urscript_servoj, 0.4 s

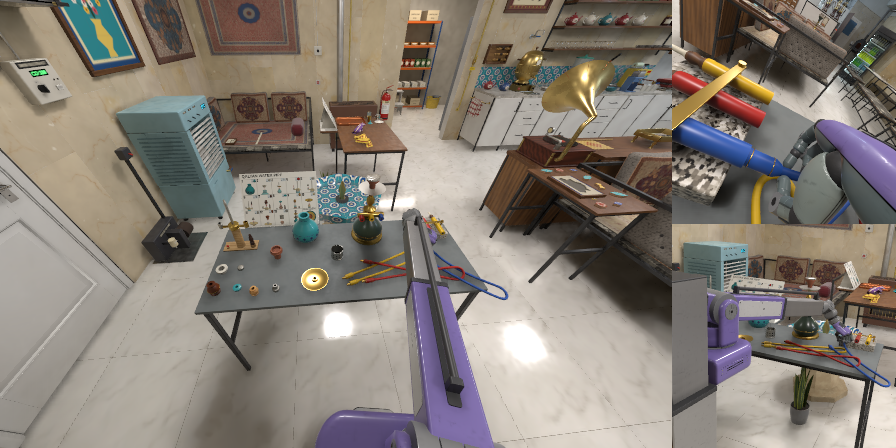R joints 9 81 312 -37 -72 95, 861 -231 41, 14 0 -99, -4 -100 -1, 0, tips 17 36 104, 18 61 104, 7 34 78, -8 29 70, -18 31 63. Torso joints 629. Base. Camera 41 175 858, 76 4 -65, 5 -100 0
servoj([0.1539, 1.4060, 0.312, -0.6544, -1.2584, 1.6599])
rq_move(255)
set_thumb([0.017, 0.036, 0.104])
set_index([0.018, 0.061, 0.104])
set_middle([0.007, 0.034, 0.078])
set_ring([-0.008, 0.029, 0.070])
set_little([-0.018, 0.031, 0.063])
set_torso([0.629])
set_base([0.000, 0.000, 0.0000])

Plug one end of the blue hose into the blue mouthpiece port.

servoj([0.1533, 1.4073, 0.313, -0.6553, -1.2609, 1.6607])
rq_move(234)
set_thumb([0.018, 0.029, 0.104])
set_index([0.018, 0.066, 0.105])
set_middle([0.007, 0.036, 0.087])
set_ring([-0.008, 0.030, 0.076])
set_little([-0.018, 0.032, 0.068])
set_base([0.000, 0.000, 0.0001])
